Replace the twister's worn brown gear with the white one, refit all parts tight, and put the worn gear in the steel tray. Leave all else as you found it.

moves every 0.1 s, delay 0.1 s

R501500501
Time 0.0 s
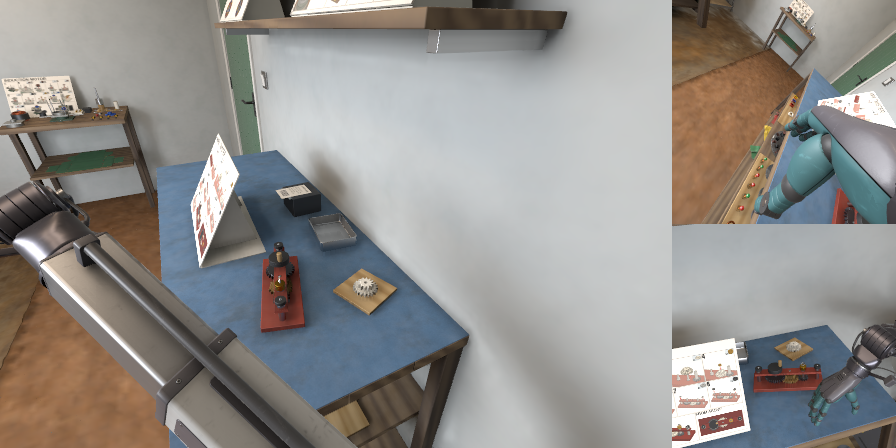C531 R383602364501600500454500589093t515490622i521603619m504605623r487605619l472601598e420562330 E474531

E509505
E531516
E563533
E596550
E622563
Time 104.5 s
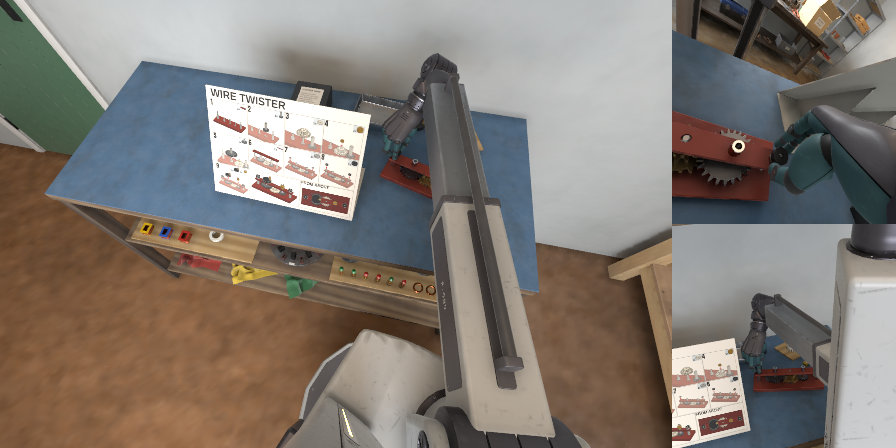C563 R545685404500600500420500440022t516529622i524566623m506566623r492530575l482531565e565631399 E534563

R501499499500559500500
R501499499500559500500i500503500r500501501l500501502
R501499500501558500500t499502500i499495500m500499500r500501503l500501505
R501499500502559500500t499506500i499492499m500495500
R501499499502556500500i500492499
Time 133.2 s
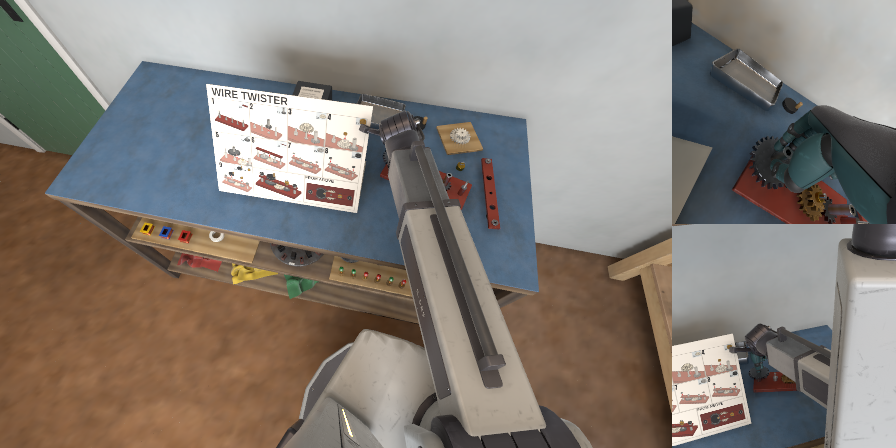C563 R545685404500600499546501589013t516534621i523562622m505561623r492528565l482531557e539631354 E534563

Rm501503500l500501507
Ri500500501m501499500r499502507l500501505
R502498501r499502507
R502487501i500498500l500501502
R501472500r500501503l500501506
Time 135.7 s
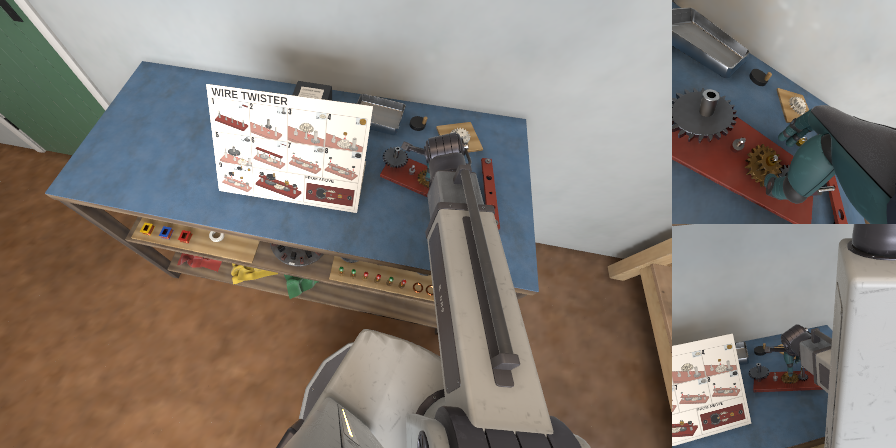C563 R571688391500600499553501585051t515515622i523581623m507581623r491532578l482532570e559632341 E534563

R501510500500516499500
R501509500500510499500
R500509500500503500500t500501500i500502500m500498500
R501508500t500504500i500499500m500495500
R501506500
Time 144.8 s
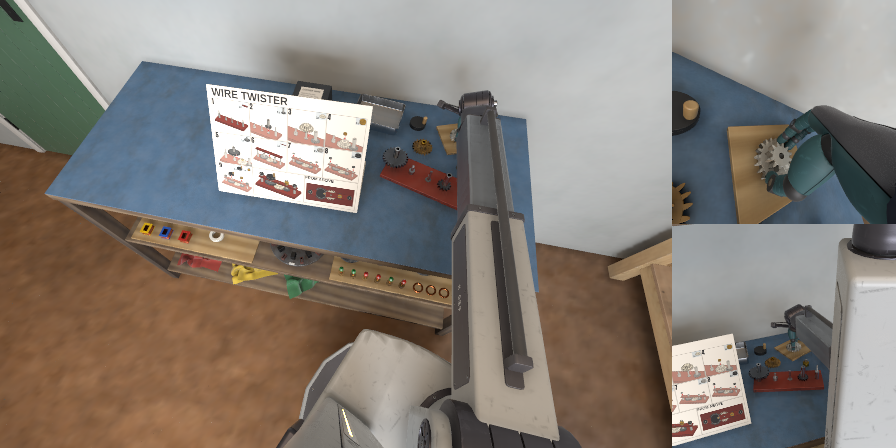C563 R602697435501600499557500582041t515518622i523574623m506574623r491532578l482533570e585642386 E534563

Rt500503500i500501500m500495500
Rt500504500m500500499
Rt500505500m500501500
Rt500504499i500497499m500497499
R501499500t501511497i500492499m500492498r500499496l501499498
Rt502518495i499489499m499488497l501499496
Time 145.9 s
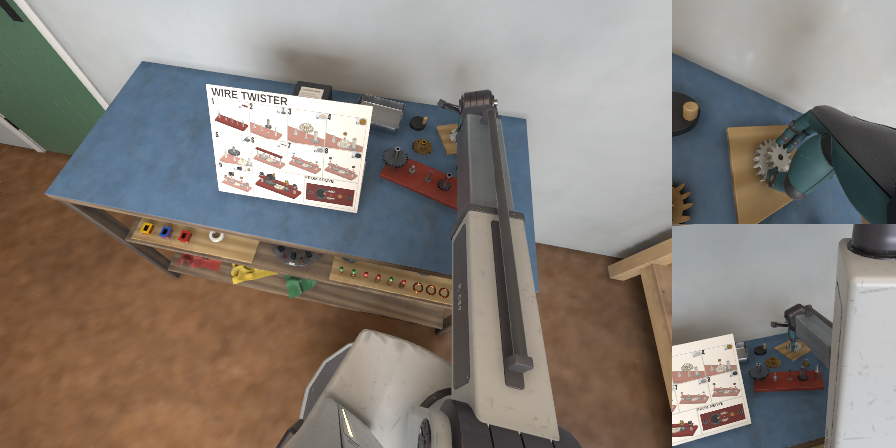C563 R602696435501600499557500582033t515522622i524570623m506570623r492530573l483531563e585641386 E534563

R491490485r500499496l501500496
R484489477500498500500
R479487470500497500500r500499496l500500498
R476485465500497500500t501515496i499493499m500493498r500500496l500500498
R475484464499497501500r500500496
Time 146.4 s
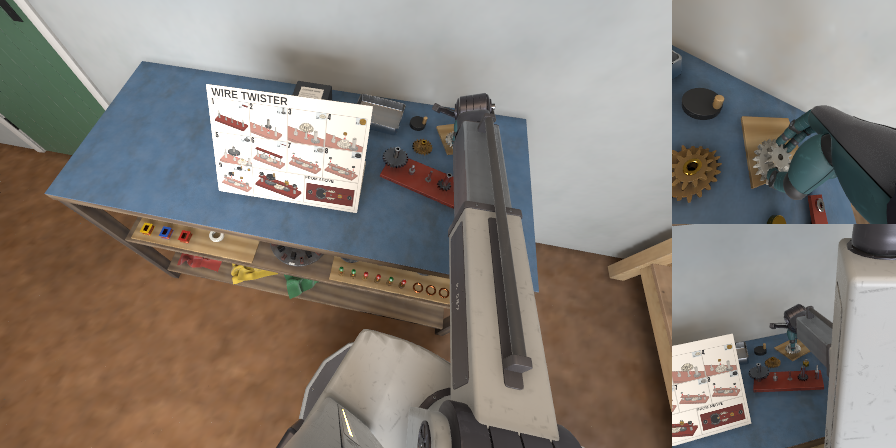C563 R594690424501600500554500584033t515522622i524570623m506570623r492529568l484531558e579636376 E534563

R475484465499497501500t501517495i499492498m500491497r500500496
R474484464499497500500t501519495i499491499m500490497
R474484464499497500500t502520494i499490498
R475484464500497501500
R475487465500497501500t502519494i498490498
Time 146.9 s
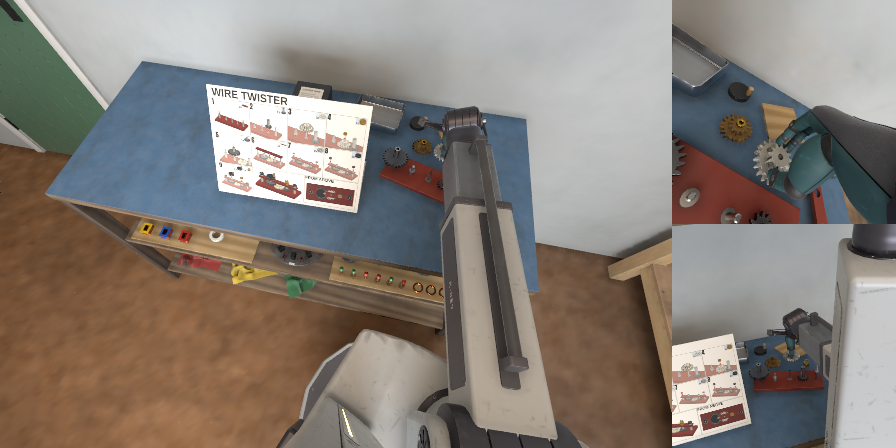C563 R580681404501600499550500587032t515523622i524570623m506569623r492528565l483531556e568628356 E534563

R476492467499497500500
R482501475
R491512486499499501500
R498515496t502516495i498492498m500492497
R501508500t502512497i499493499m500493498
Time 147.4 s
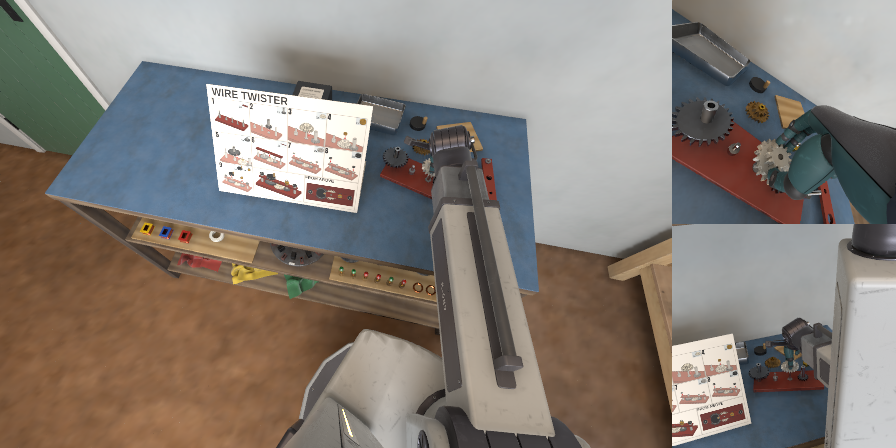C563 R570682391501600499547500588032t515523621i524570623m506569623r492528565l483531556e560628340 E534563

R501502500
Rt501513497
hold
R501500500500497500500
R502501501500493500500
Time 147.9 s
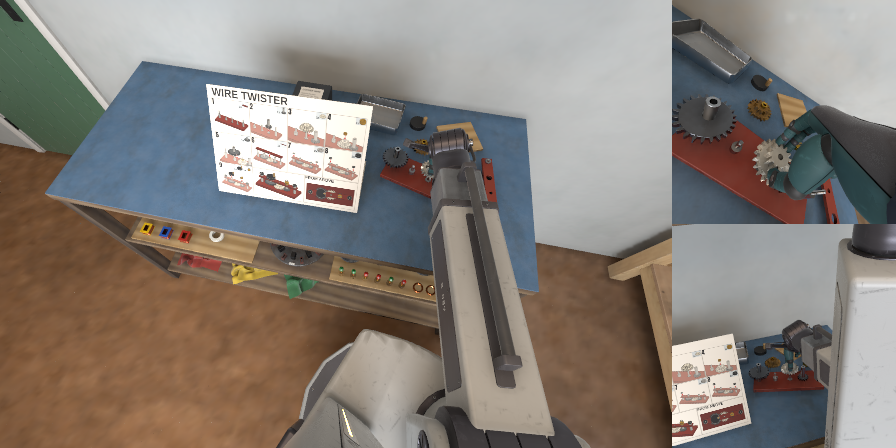C563 R570683391501600499546501589032t515523622i524570623m506570623r492528565l483531556e560629340 E534563

R502502501500491500500
R502503501500490500500
R502503501500492500500
R502504501
R501505500
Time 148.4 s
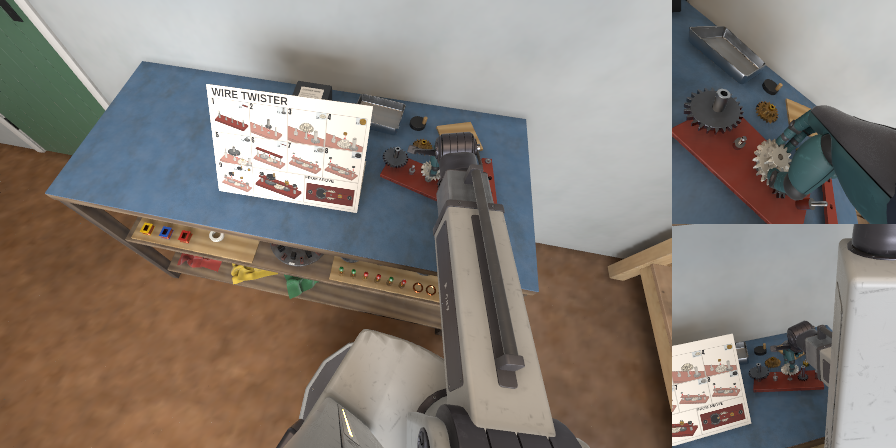C563 R571684391501600499532501595032t515523622i524570623m506570623r492528565l483531556e563630340 E534563

R501505500
R501504500
hold
hold
hold
R502505500
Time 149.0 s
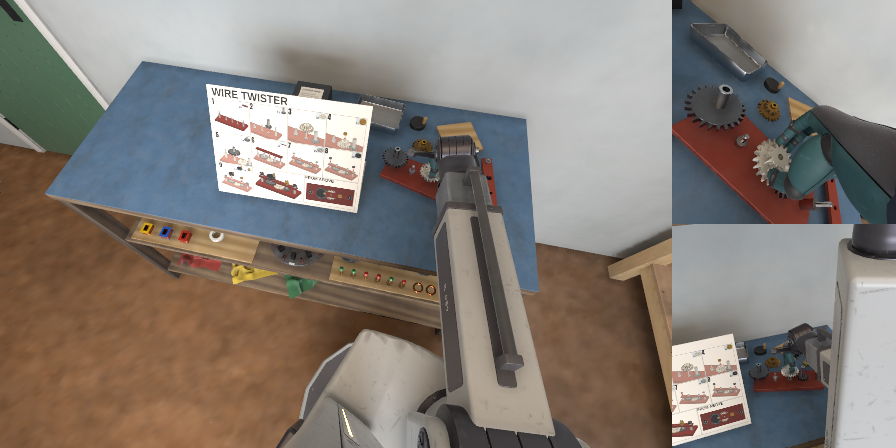C563 R571686391501600499532501595032t515523622i524570623m506570623r492528565l483531556e563631340 E534563

R502511500500501501500
R501512500
R501510500500501500500
R501510500
R501509500
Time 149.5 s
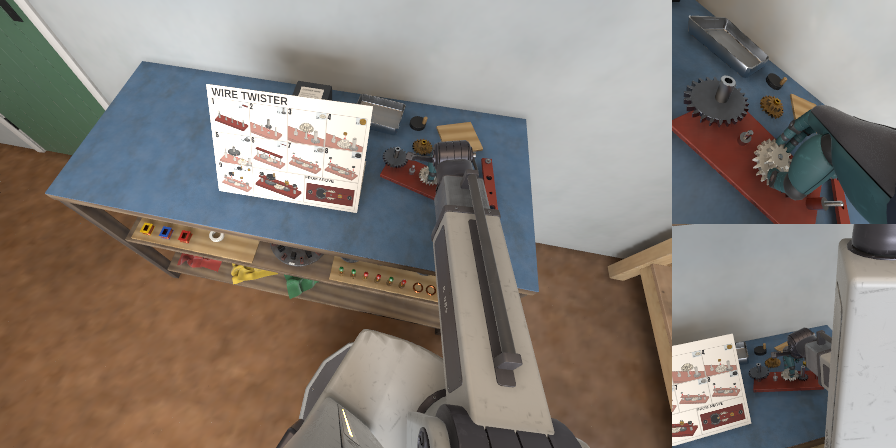C563 R571691391501600499534501594032t515523622i524571623m506569623r492528565l483531556e563635340 E534563

R501507500
R501506500
R501504500t502513497i498492499
hold
Rt503515496m500492497
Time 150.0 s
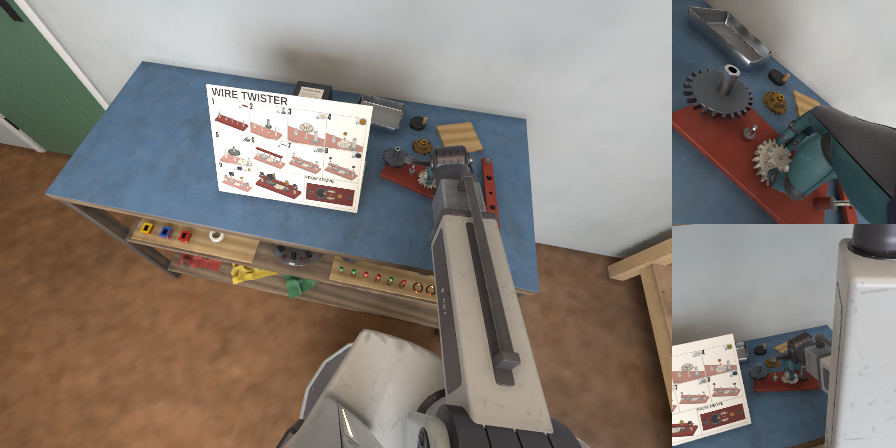C563 R571695391501600499534501594032t515523622i524570623m506569623r492528565l483531556e563638340 E534563

Rt503517496i498490498m500491497
Rt502514497i499492499m500493498
Rt500505499i500497499m500498499r500500499
Rt499500500i500501500m500501500r500500499l501500500
Rt500499500m500501500r499500500l500500499
Rt500499500i500501500m500501500r499500500l500500501
Rt500499500i500501500m500501500r500500499l500500501
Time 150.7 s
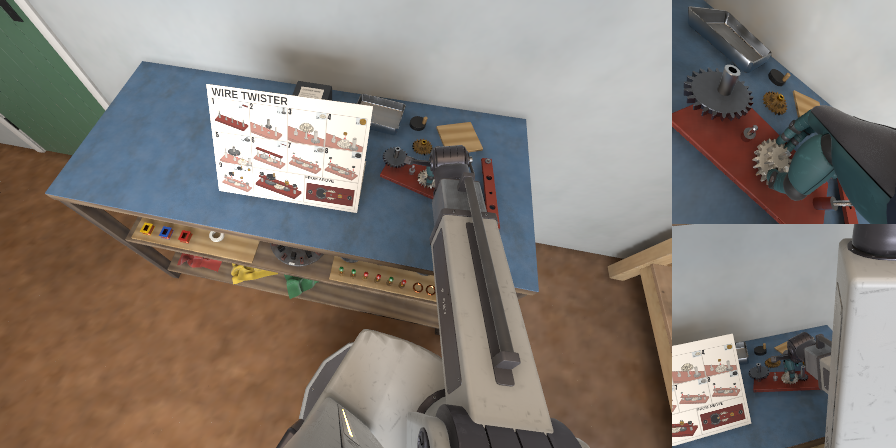C563 R571695391501600499534501594036t515521622i524572623m506571623r491528565l483531556e563638340 E534563

Rt500497500i500503500m500503500r501500500
Rt500493500i500508500m500509500r500500503l500500502
Rt500490500i500509500m500513500r500501506l500500509
Rt500489500i500506500m500513500l499500507
R502499500t500494500m500504500l499501509
R501491500t500501501m500499501r500501503
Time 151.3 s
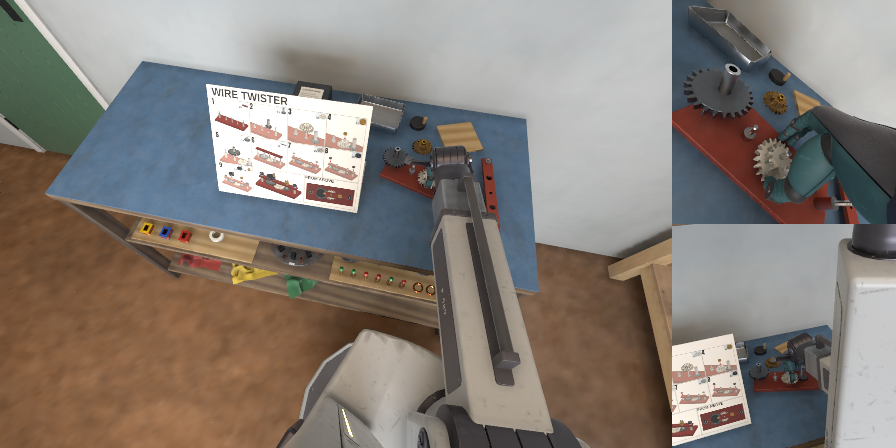C563 R571695391501600499534501594057t515510622i524581623m506584622r492529571l482530563e563638340 E534563

R501485500t500504501m500497501r499501503l500501506
R501489500t500504500m500498500r499501503
Rr499501503
Rr500501503l501501502
R501500500
hold
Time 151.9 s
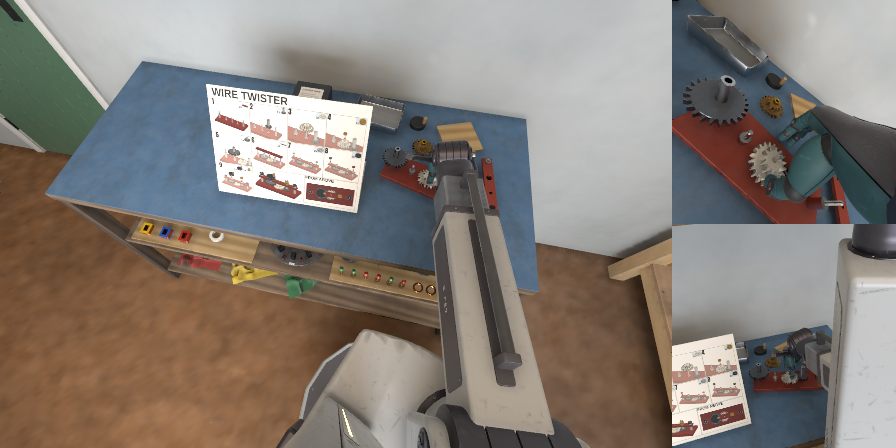C563 R571691391501600499534501594052t515514622i524581623m506581623r491531578l482532570e563635340 E534563

Rt500497501i499503500m500496499
Rt500490501i497511499m499486496
Rt500482501i494518497m499470485
Rt500480500i494518496m500462470
Rt500485499i495512496m501471470
Rm501486480
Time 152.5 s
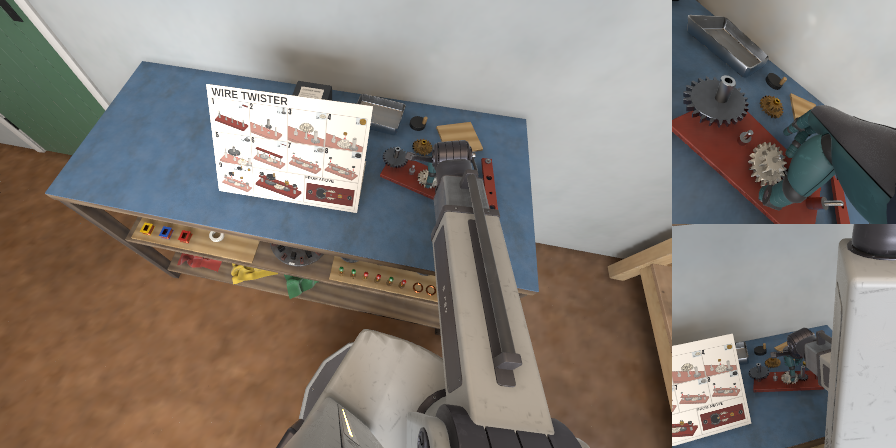C563 R571691391501600499534501594062t515498623i518598621m505551608r492531578l482532570e563635340 E534563

Rm501495491
hold
R501500502
R502500513500504500500
R502500525500508500500t501502500i500498501
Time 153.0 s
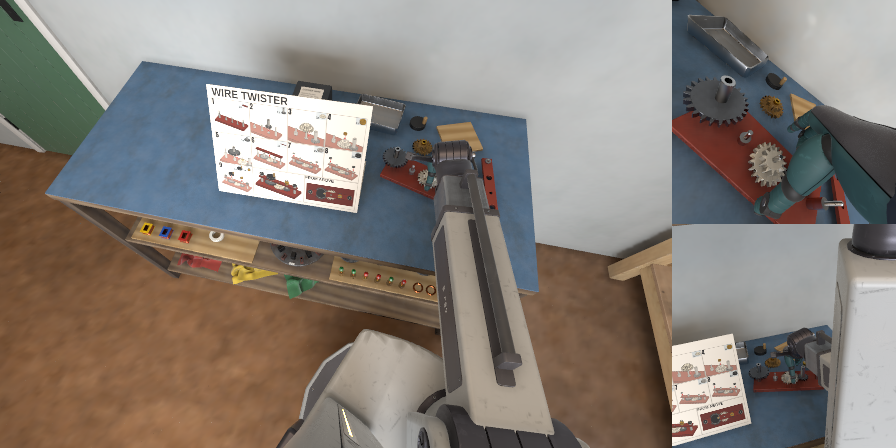C563 R571691392501600499534501594065t515490622i516604618m506536587r492531578l482532570e563635342 E534563

R502503537500511500500t501506500i500495502
R503505544501513500500t500509500i499492502
R504506547501514500500t500510500i500491503
R503506545500514500500t500510499i500491501
R502505538500512500500t500510493i500491496
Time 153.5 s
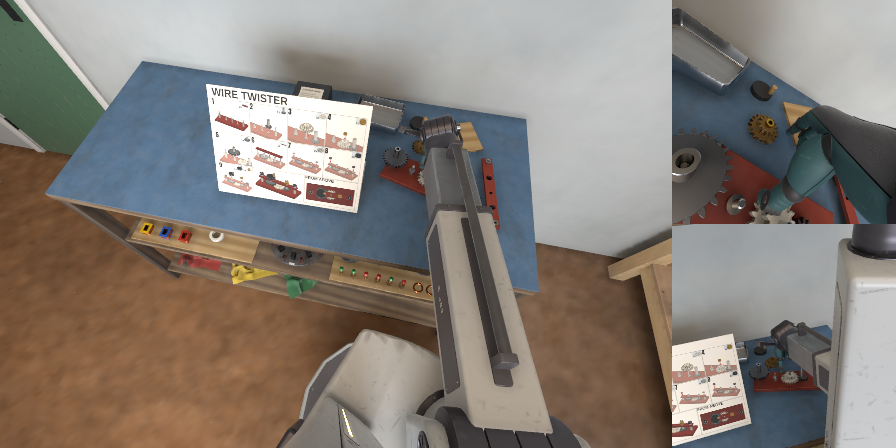C563 R571693411500600499553501585053t515498622i515596621m506536587r492531578l482532570e559637362 E534563

R502503530501509499500t500511487i500491490
R502501517501505499500t500509487i500491486
R501500505t501509490i501491488
Rt501509494i501490493
Rt501510496i501490497
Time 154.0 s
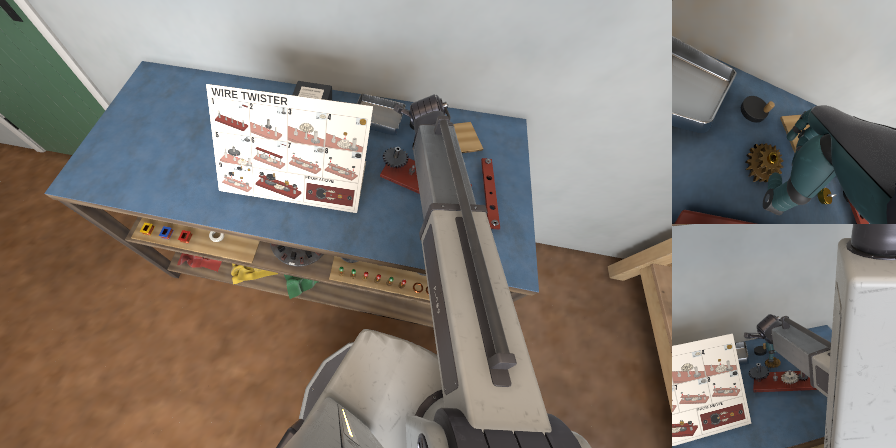C563 R572694424501600499564500577029t516514608i516580608m506536587r492531578l482532570e557639377 E534563

Rt501510498i501491499
Rt501504499
Rt500503499
Ri500498500
Rt500502500
R501501500t500499500i500497499m500500499r500500499
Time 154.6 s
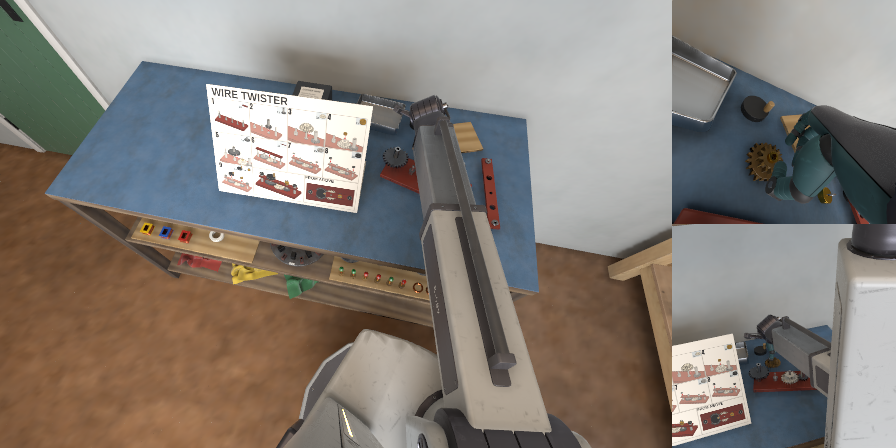C563 R572694424501600499564500577011t517526604i517569605m506536587r492531578l482532570e557639376 E534563

R500506500500499501500t501500500i500500499m500501500
R500511500500498501500t500501500
R501512500t500501500i500501500
R501511500500499500500
R501509500
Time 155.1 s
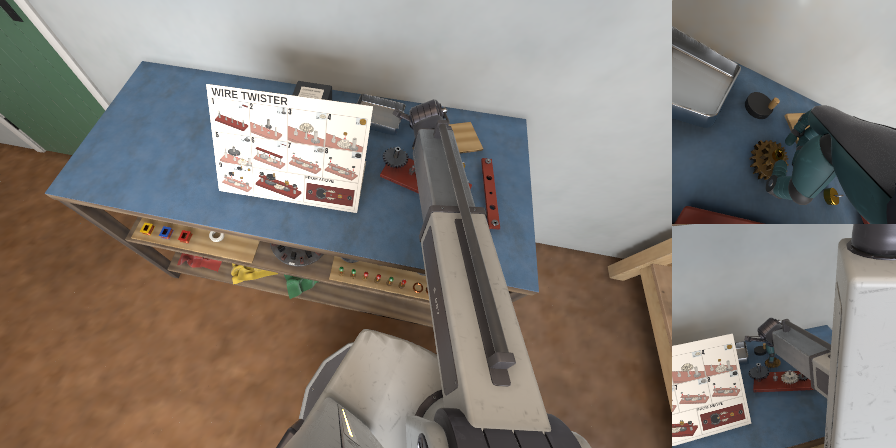C563 R571698424500600499563501578010t517527604i518568605m506537587r492532578l482532570e557642376 E534563

R501507500
hold
Ri500500501
Rt500502500i500499501
Rt500505500i500496501
hold
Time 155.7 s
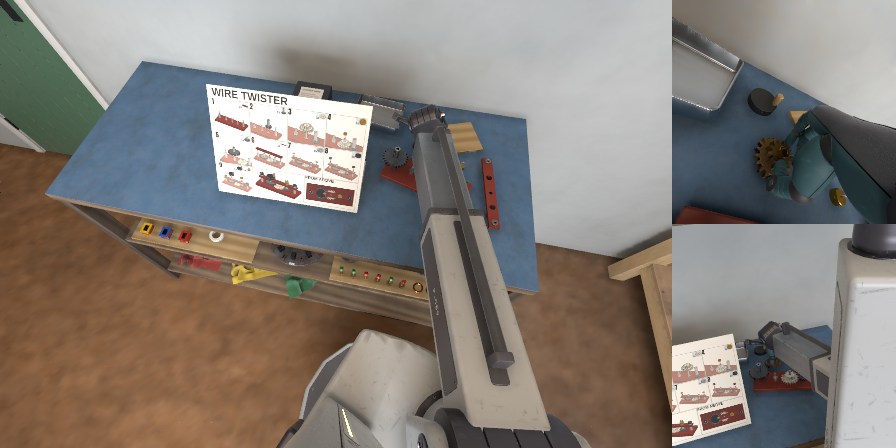C563 R571701424501600500562500578009t517528604i518567604m506537587r492532578l482532570e557645376 E534563

Ri500496500
Rt500502500i500496500
Ri500496500
Rt500502500i500496500
Rt501500500i500500501
Rt500500499i500499500m500499498r500499498l501500499
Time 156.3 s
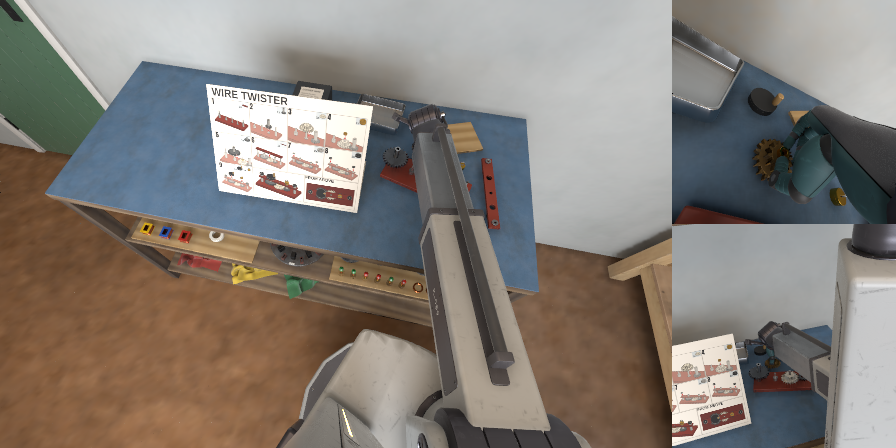C563 R571701424500600499562500578001t517533604i519561604m506537587r492532578l482532570e557645376 E534563

Rm500498496r500499496l501500497
Rt500502499i500498499m500498496
Rm500498496r500499496l501500497
Rm500499497r500499496
Rm500499497
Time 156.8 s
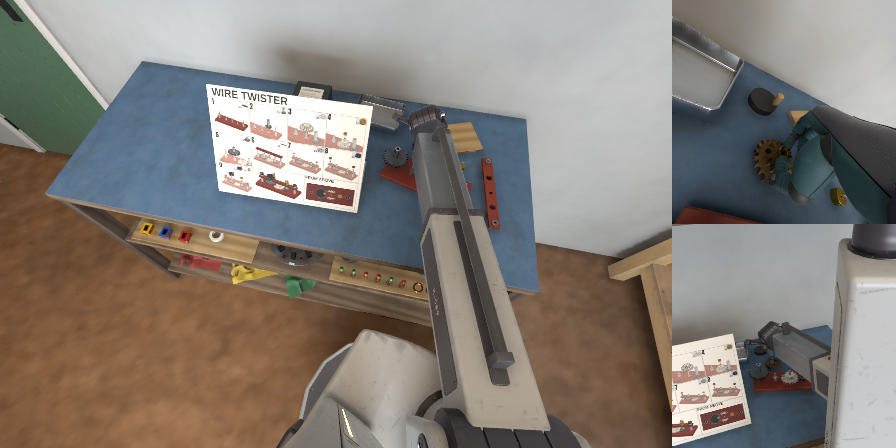C563 R571701424500600499562500578000t518533604i519560604m507535583r492531574l482532567e557645376 E534563

Rl501500499
hold
R501497499
R501493499
R501491500
R501490498
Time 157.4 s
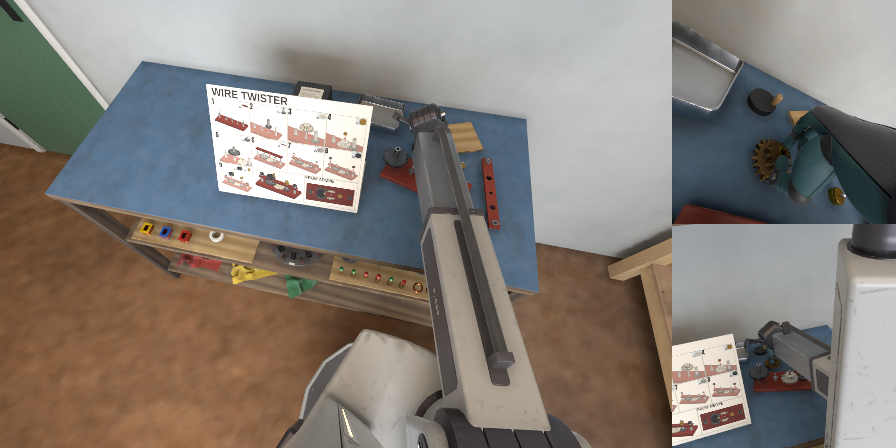C563 R571700424500600499562500578000t518534604i519560604m507534580r492530572l483531565e557644376 E534563

R500490489500498500500
R500490477500496500500
R501489467500495500500
R501487462500494500500
R501485459499494500500
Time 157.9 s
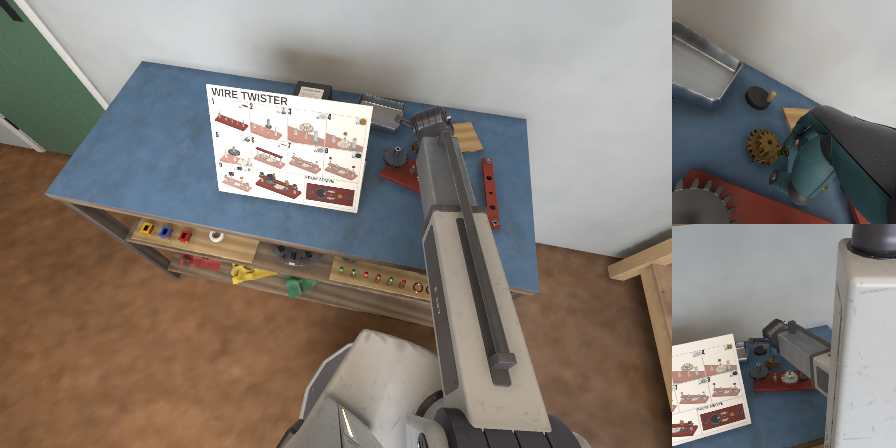C563 R571694415501600500558500581000t518534604i519560604m507534580r492530572l483531565e558639366 E534563

R501485459499494501500
R501487461500494501500
R501492465500494500500
R500504476499496500500
R501512487499498500500
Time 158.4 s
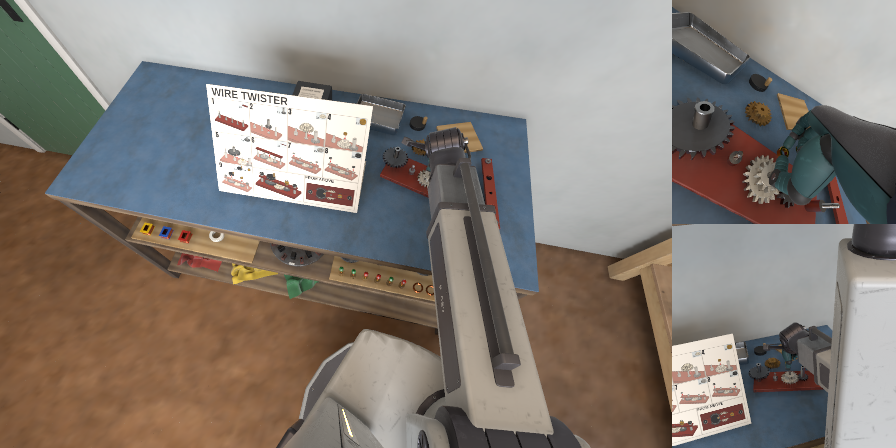C563 R571687394501600500548500588000t518534604i519560604m507534580r492530572l483531565e560632343 E534563

R501508495
hold
hold
R502501500
R502502501
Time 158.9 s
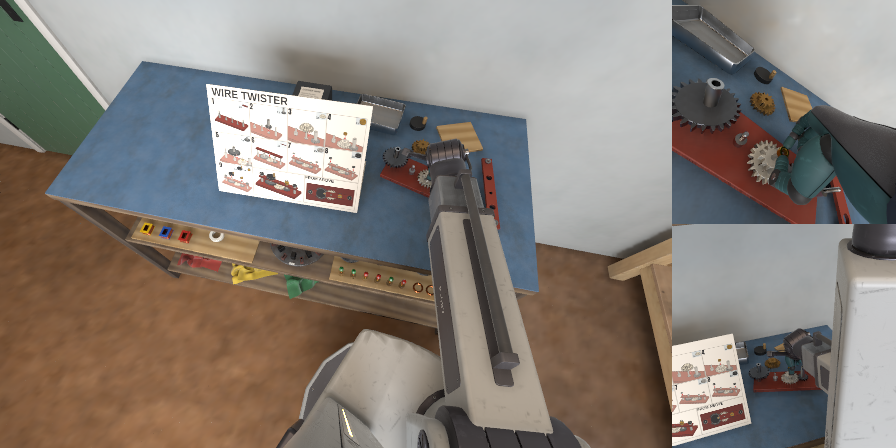C563 R571690390501600499547500588000t518534604i519560604m507534580r492530572l483531565e560635340 E534563

R502503501
R501504501
R501506500
R501506500
R502506500
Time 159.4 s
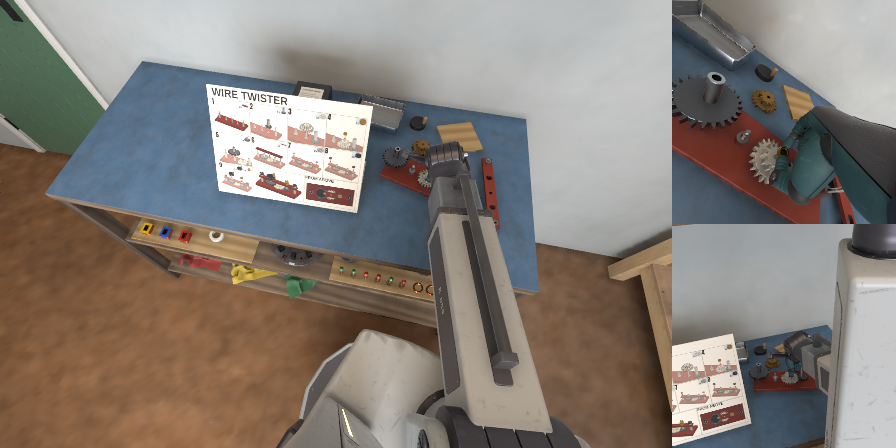C563 R571693390501600499547500588000t518534604i519560604m507534580r492530572l483531565e560637340 E534563

R501505500
R501505500
R501505500
R502504500
hold
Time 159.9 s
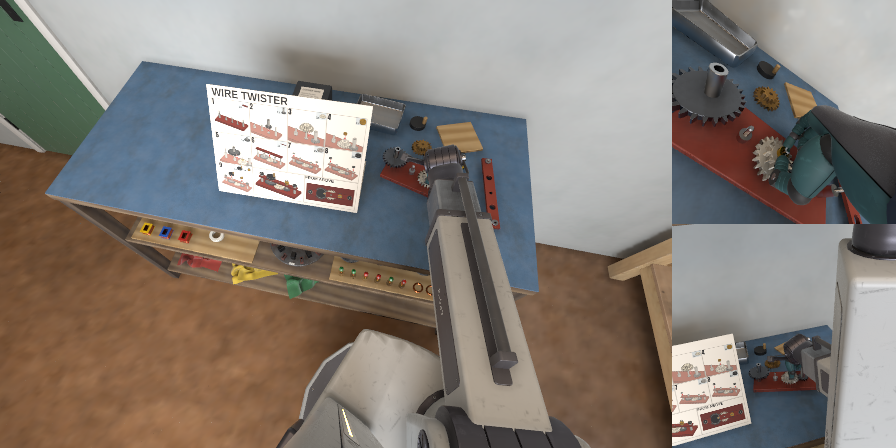C563 R571696390501600499547500588000t518534604i519560604m507534580r492530572l483531565e560639340 E534563

R501500500
hold
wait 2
Ri500499500
Rt500499500i500501500r500500499l501500500
Rr500500499l501500500
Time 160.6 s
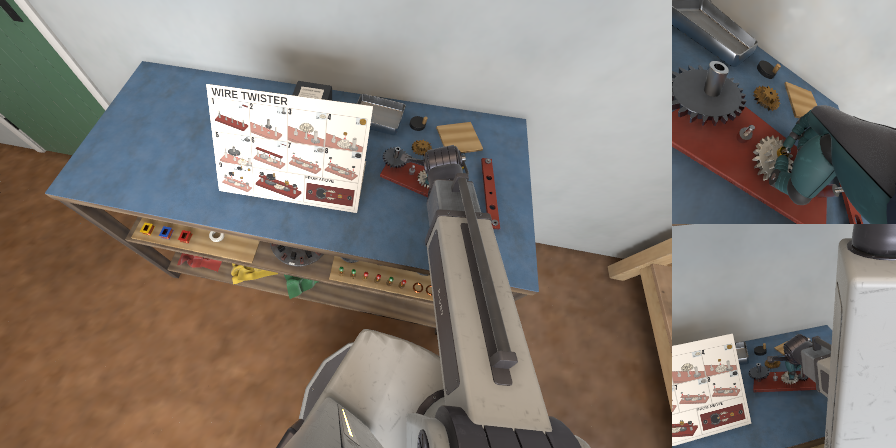C563 R571696390501600499547500588000t518534604i519561604m507534580r492530572l483531565e560639340 E534563

Rt500498500i500501500r500500501l500500501
Ri500501500r500500501l500500501
Rt500497500i499503501r499500500l500501500
Rt500497500i499504501r500500499l500500499
R501496500
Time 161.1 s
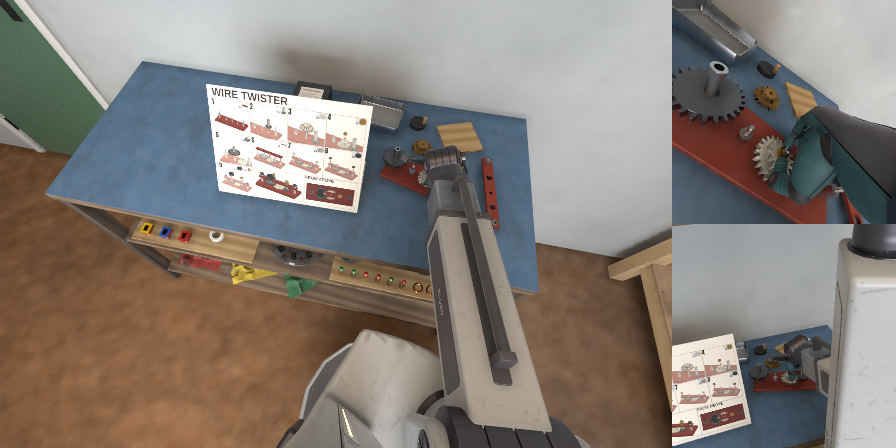C563 R571696390501600499547500588003t518531604i518563605m507534580r492530573l482532565e560639340 E534563

R501491500i500503500m500500501r500500501l500500501
R501488500m500501503r500501502l500501502
R501487500i500501500r500501503
R501491501m500501503r500501503l500501502
Rm500501503r499501503l500500504
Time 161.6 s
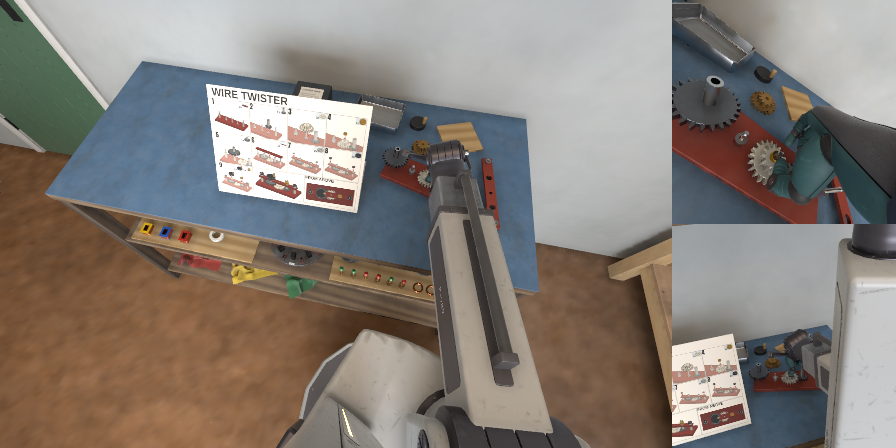C563 R571691390501600499547500588007t518529604i518567605m507535582r492531575l482532566e560635340 E534563

Rm500501503l500500504
Rm499501503r500500502
Rr500500501
Rt500497504i499504506m499503505
Rt501487513i498516513m499513520l500500501
Rt501475517i503528514m499539534
